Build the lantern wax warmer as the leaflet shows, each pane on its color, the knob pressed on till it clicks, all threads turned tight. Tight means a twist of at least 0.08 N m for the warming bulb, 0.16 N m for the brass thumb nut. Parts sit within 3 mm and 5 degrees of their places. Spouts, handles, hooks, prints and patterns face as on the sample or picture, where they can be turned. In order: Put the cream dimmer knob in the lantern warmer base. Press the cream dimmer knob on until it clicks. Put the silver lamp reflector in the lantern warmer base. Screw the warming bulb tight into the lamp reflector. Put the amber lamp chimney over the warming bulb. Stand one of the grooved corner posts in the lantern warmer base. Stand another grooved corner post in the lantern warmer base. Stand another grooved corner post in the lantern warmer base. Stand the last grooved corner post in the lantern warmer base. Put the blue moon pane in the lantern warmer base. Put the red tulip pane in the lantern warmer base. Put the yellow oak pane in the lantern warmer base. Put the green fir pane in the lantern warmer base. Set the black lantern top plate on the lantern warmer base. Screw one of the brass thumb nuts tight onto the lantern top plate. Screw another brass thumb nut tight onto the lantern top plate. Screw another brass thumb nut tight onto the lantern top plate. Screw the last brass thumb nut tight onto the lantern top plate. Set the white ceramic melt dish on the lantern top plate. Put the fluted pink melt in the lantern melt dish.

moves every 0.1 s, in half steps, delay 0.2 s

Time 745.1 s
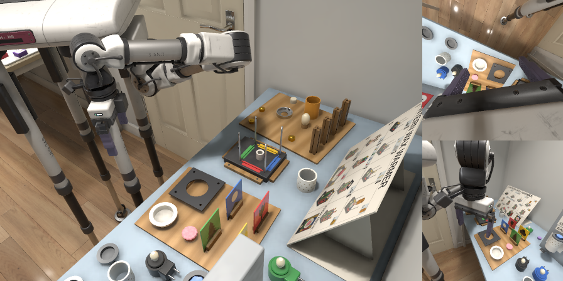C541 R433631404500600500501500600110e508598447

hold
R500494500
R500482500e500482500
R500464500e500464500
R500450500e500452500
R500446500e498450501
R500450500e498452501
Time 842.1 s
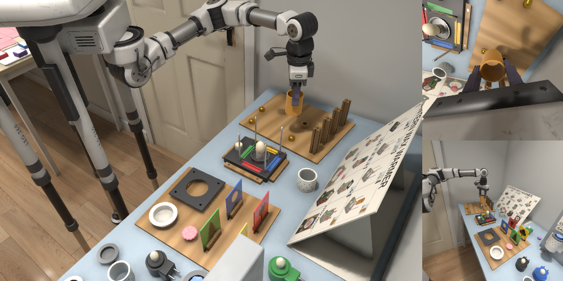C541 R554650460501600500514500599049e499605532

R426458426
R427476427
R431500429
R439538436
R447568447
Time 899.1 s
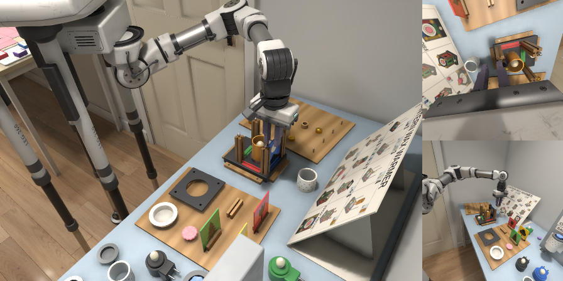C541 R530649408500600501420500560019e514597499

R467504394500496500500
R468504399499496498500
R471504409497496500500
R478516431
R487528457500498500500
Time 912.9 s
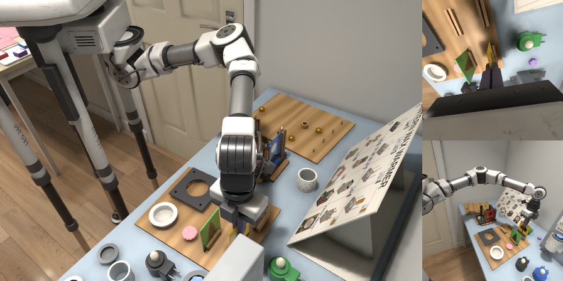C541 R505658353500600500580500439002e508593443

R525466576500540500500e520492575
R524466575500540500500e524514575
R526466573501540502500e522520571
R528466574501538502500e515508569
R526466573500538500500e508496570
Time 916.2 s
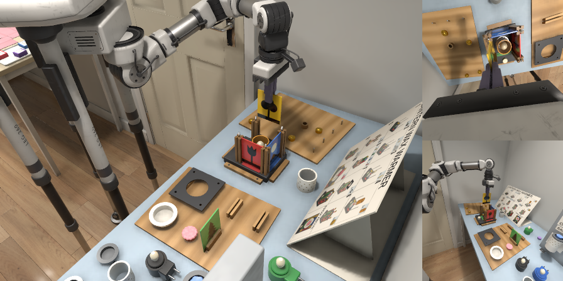C541 R533635439500600500438500421002e502594523

R501522502
R500520500
R500514500
R500508500
hold
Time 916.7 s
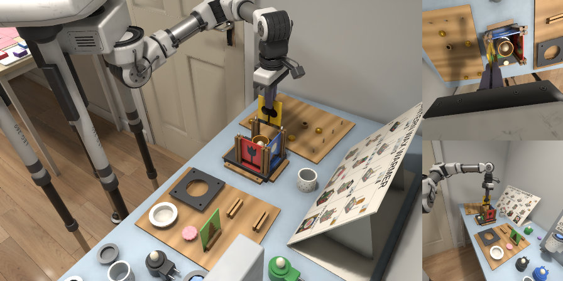C541 R533640440500600500438500421002e503596523

hold
hold
R500516500
R500532500
R500548500
R500554500
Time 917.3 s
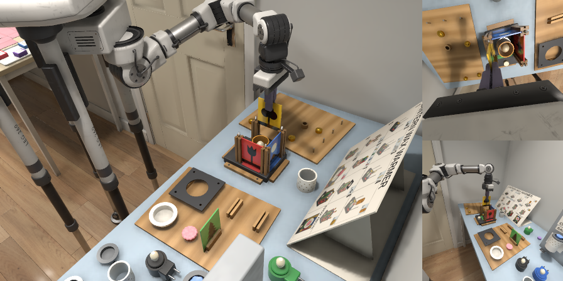C541 R533643440499600500438500421002e503597524

R500560500
R500560500
R500556500
R500550500
R500536500
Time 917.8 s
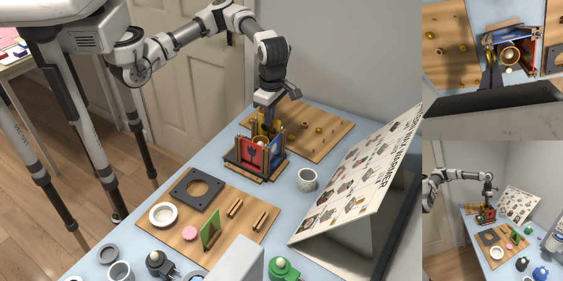C541 R533656440499600500438500421002e504604525

R500522500
hold
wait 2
R500500500500500500512
hold
hold
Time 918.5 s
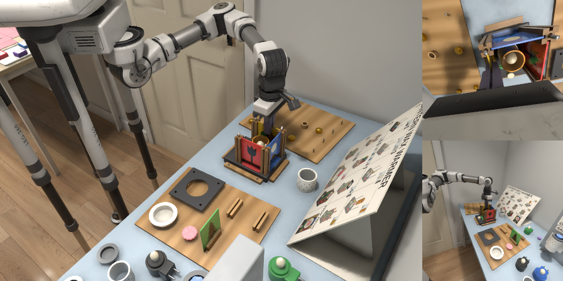C541 R533664440500600500438500421002e504607525

hold
hold
hold
hold
hold
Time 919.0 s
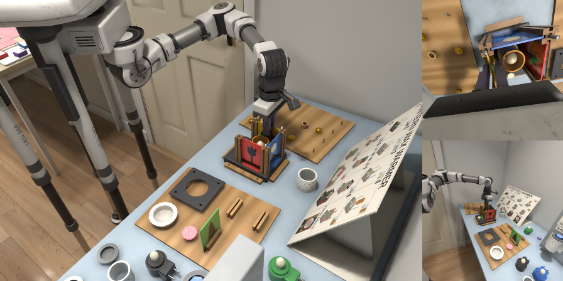C541 R533664440500600500438500421014e504607525

R500484500
R500468500
R497450492500504500500
R491444484500510500505
R477456463500522500500
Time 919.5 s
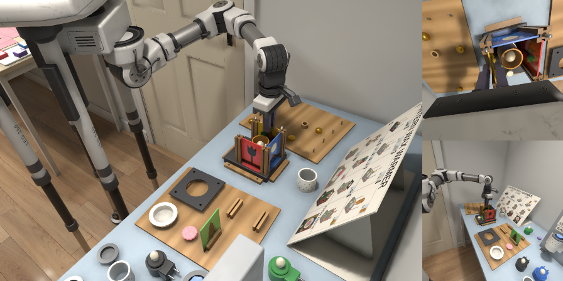C541 R533660440500600500438500421014e504606525

R465474444500532500500
R459486433500538500500
R458488431500540500500e528500441
R457490430500540500500e527502439
R457492430500540500500e524500436
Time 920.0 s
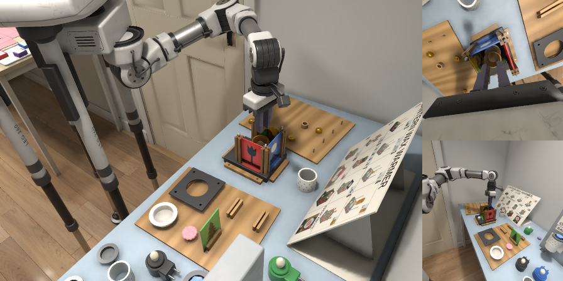C541 R526651427500600500421500438019e508601517

R457496430500540500500
R457496430500540500500
R457498430500538500500
R458500431500538500500
R458502431498540501500
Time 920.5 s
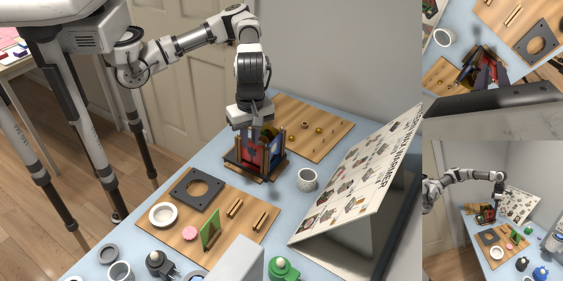C541 R515649409500600501405500470019e514601500

R458502431498540501500
R457502430500540500500
R457502430499540498500
R457500430499540498500
R457500430498538501500
